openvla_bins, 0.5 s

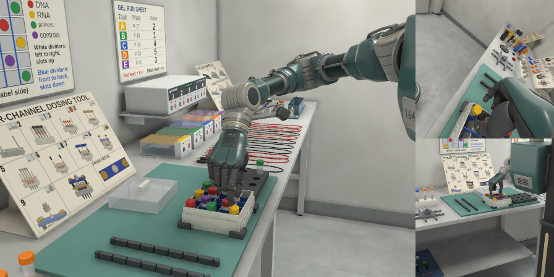R 59 123 784, 2 96 26, -34 25 -91, 25, tips 15 19 124, 15 75 125, 6 43 73, -10 41 65, -22 39 57. Camera 439, -2 -96 -28

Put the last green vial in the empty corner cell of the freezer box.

159 92 215 130 130 129 69 128 128 128 128 128 128 128 128 128 128 128 128 128 128 130
